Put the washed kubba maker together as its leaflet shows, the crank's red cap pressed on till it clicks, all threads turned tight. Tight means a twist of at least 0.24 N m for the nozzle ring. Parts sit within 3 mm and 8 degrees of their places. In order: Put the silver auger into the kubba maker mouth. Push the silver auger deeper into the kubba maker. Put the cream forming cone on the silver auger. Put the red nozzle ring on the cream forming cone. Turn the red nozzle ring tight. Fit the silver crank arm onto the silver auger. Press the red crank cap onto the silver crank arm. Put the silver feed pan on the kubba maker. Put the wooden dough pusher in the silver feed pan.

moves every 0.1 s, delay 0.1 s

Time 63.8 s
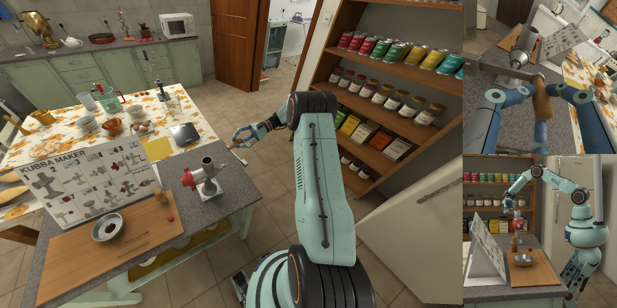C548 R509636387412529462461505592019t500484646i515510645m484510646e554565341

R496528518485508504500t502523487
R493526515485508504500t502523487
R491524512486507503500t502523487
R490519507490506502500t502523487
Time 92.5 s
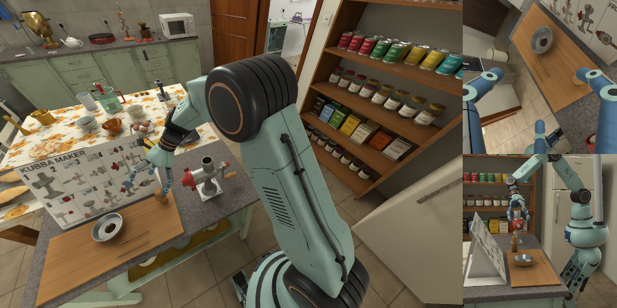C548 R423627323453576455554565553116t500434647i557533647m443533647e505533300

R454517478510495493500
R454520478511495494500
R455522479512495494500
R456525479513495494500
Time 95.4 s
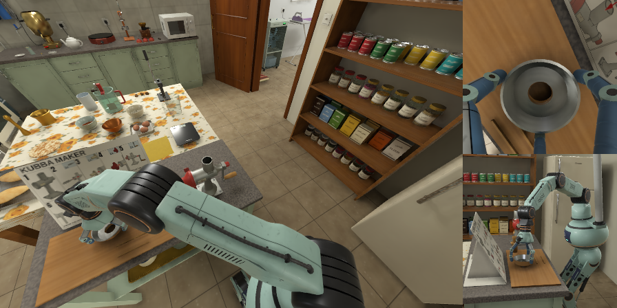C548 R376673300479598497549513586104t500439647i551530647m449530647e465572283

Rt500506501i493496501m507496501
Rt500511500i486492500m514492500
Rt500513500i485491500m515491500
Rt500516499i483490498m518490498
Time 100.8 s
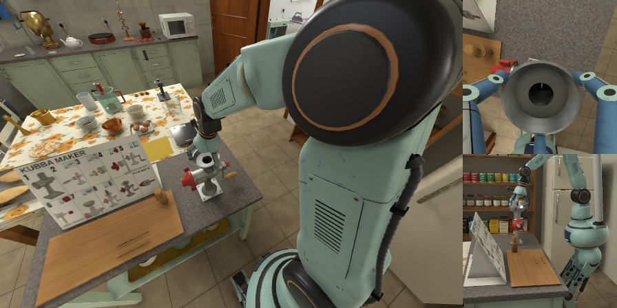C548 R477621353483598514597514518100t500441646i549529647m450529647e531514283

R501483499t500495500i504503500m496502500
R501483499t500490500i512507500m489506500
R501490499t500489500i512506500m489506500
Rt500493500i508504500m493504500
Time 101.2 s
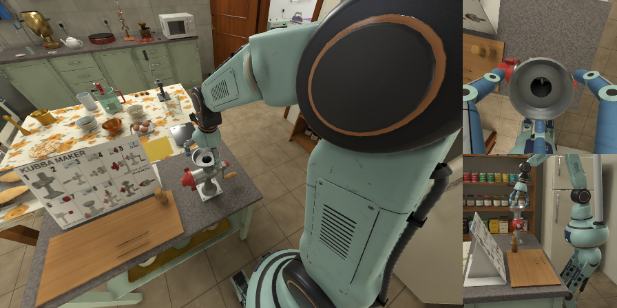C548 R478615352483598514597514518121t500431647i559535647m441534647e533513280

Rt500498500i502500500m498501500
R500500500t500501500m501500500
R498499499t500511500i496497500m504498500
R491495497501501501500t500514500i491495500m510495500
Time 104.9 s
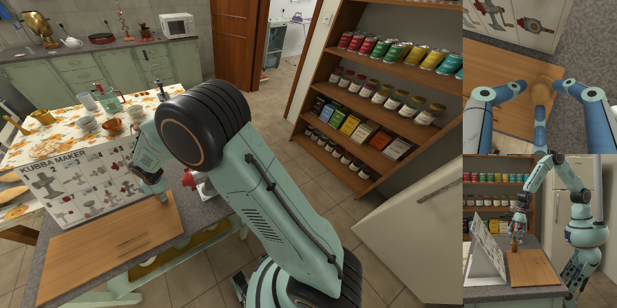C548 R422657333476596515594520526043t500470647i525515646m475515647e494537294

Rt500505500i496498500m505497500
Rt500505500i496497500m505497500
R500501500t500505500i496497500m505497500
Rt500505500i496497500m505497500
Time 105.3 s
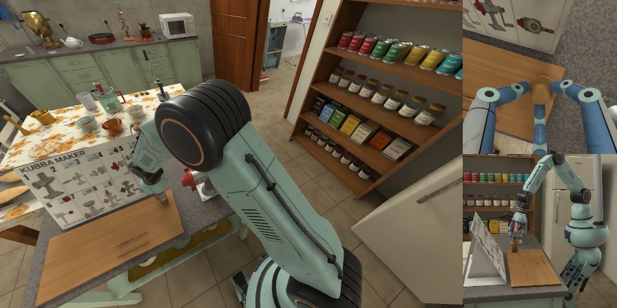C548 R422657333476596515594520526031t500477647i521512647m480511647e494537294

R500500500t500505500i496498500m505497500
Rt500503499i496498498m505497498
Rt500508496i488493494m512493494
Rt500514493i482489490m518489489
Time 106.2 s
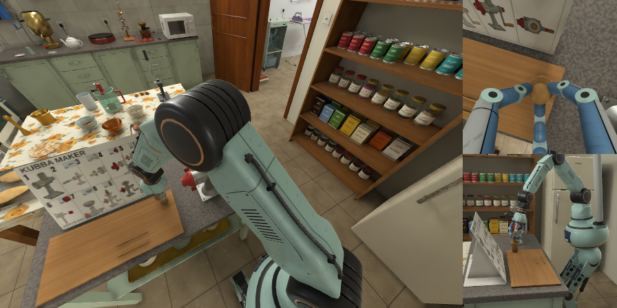C548 R422657333476596515594520526025t500480646i519510646m483510646e494537294

R502486501
R504471502
R508459504500501500500
R513454505501502501500
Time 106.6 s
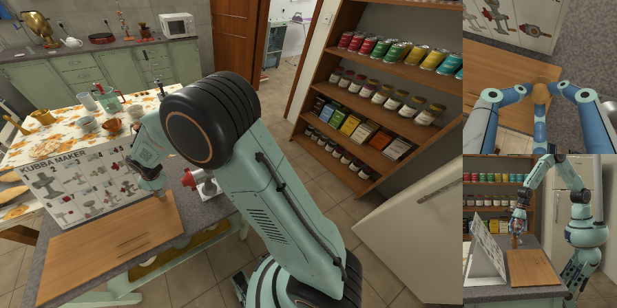C548 R424646334475596516595520526025t500480646i519510646m483510646e499531291

R516451507501503502500t500511495i485492492m514491492
R518451508501504502500t500513494i483491491m516490491
R520452509501505502500t500514494i481490490m518489490
R522453509502506503500i482490490
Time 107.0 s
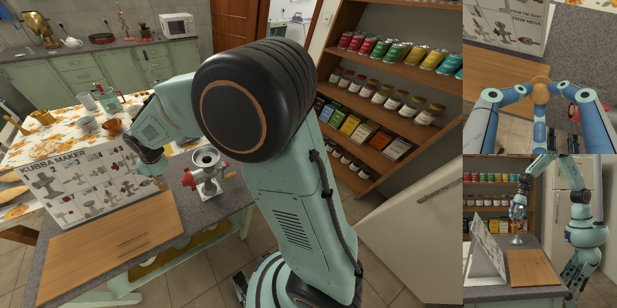C548 R431627337473594519595523521025t500480646i518510646m483509646e509523287

R524454509502506503500
R526455510501506502500
R528456511501506501500
R531459511501506501500
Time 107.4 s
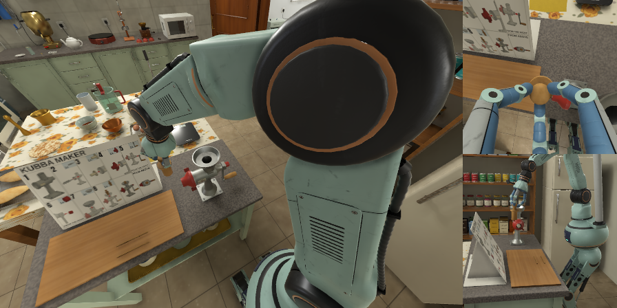C548 R443605342471593524596527512024t500480646i518510646m483509646e527514278

R535463511500506500500
R539469511500506499500
R543478512500507498500
R546487513500508497500
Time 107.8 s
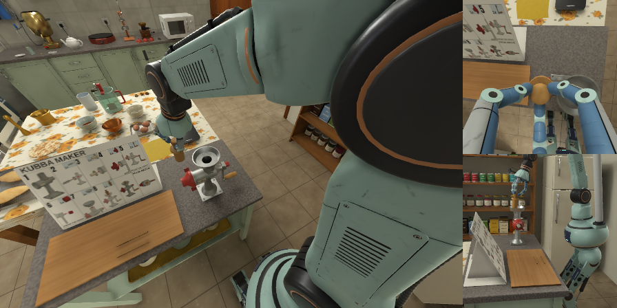C548 R461591347473593527596527503024t500480646i518510646m483509646e538510271

R543501512500508496500
R537513510499507496500
R526520507499504497500
R514519504500502498500
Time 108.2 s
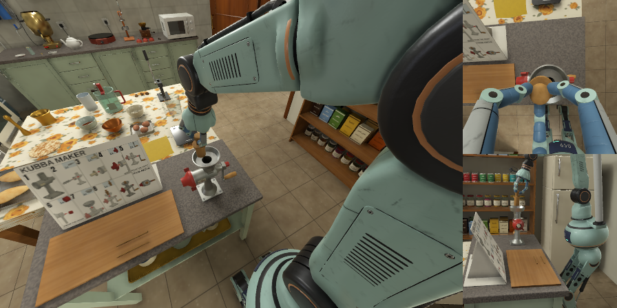C548 R476595351480594528597523494024t500480646i518510646m483509646e541510269

R505511501
R501504500
hold
hold
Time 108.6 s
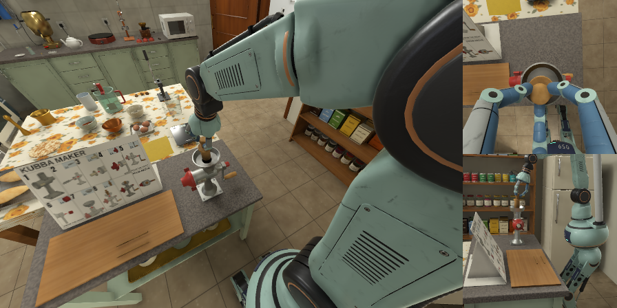C548 R478598352481594528597522493024t500480646i518510646m483509646e541510269

R500506500499500499500
R500513500
R500516501
R501516500
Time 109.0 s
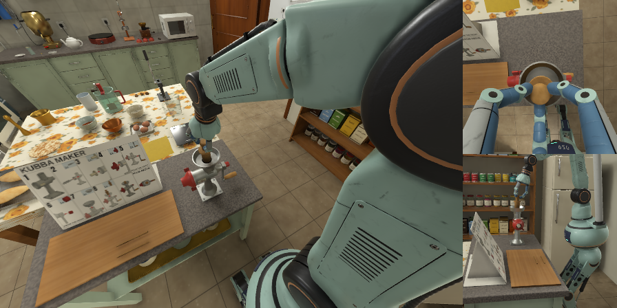C548 R478602352482594527598521493024t500480646i518510646m483509646e539510271

R501516500
R500517500t500512495i485491492m515491492
R500516500t500510496i488492494m512493494
R500516499
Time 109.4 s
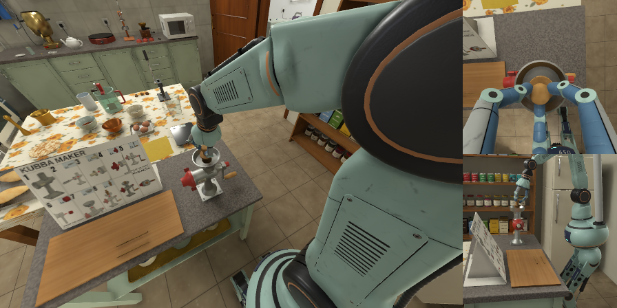C548 R478610352482594527598521493025t500480646i518510646m483509646e538511273

R501514499
R501512500
R500507500
R500503500
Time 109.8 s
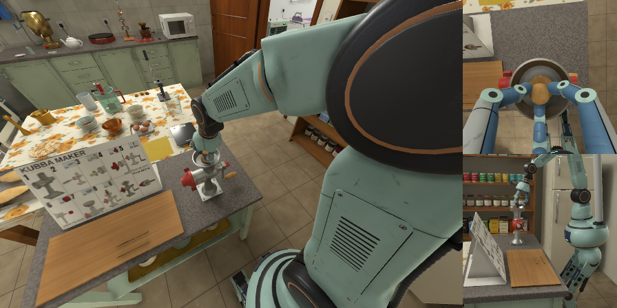C548 R478615352482594527598521493025t500479646i518510646m483509646e536511275

hold
hold
R500499500t500508496i490494495m510494495
R500497500t500503499i497498499m503498499
R501489499t500499500i501500500m499500500
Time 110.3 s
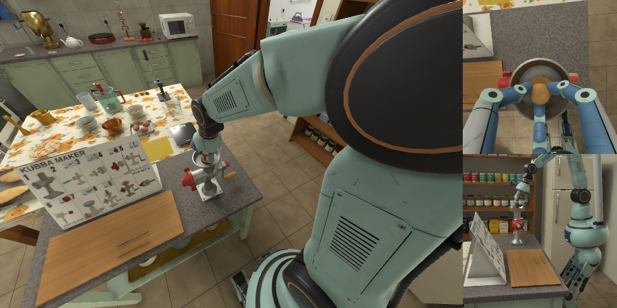C548 R478614352482594527598521493025t500479646i519510646m483509646e536511275

R501480496t500497500i503502500m497502500
R496472492t500495500i504502500m496502500
R490467488t500488500i510506500m488507500
R480471484t500490500i508505500m490506500
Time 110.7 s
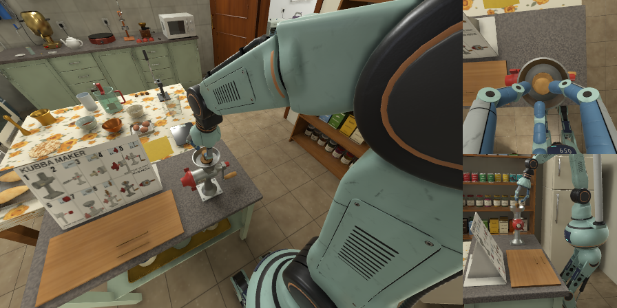C548 R476603349482594528598521493036t500473647i523513647m478512647e540510270

R471476480m493504500
R468480480
R469482481
R475486484
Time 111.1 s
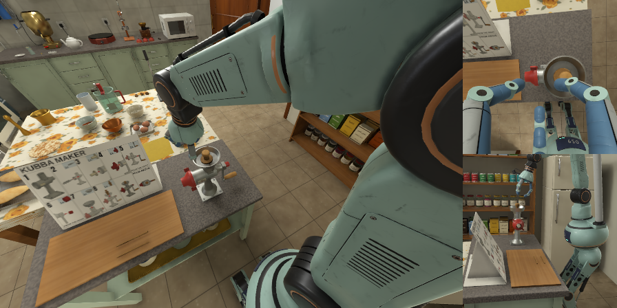C548 R464593340482594528598521493051t500466646i529516646m471516647e540510269

R481490488
R489495493
hold
hold
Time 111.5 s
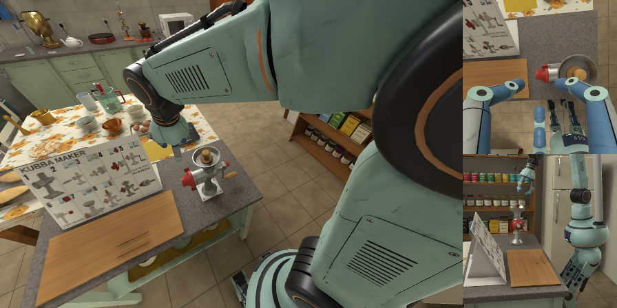C548 R458590336482594528598521493051t500466646i529516646m471516647e539510269

hold
hold
hold
hold
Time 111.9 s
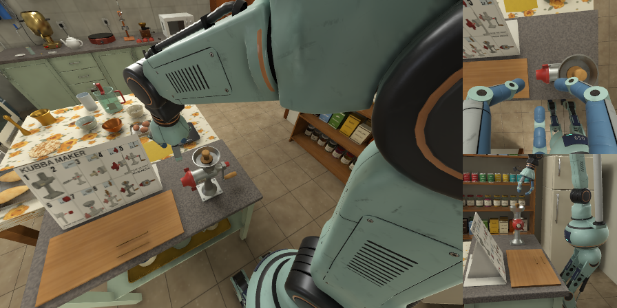C548 R458590336482594528598521493051t500466646i529516646m471516647e539510269

hold
hold
hold
hold
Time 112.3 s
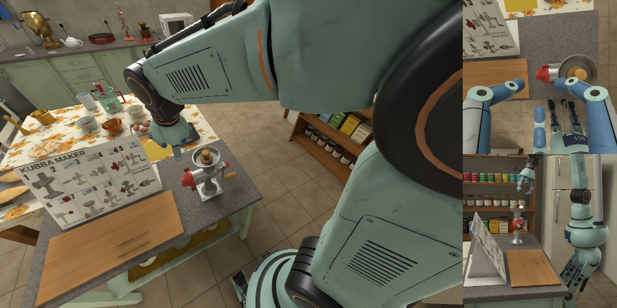C548 R458590336482594528598521493051t500466646i529516646m471516647e539510269

done
